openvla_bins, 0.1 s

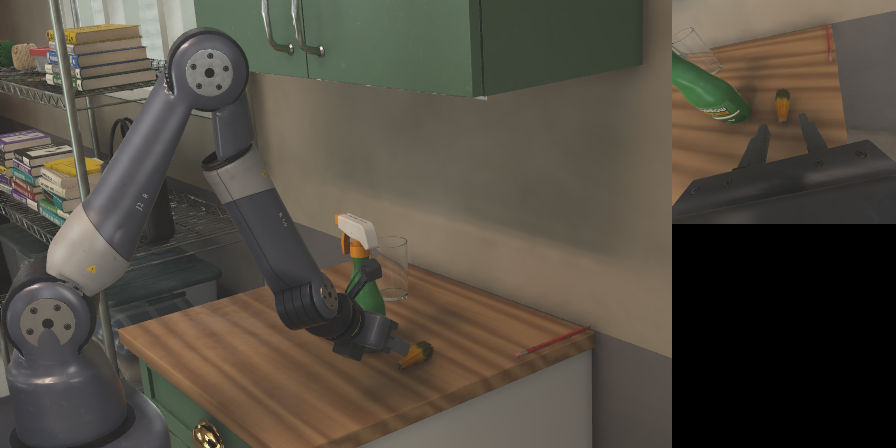R 80 185 1444, 54 36 76, 78 12 -61, 43. Camera 649, -8 -96 -28

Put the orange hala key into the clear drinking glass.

128 129 128 128 127 127 101
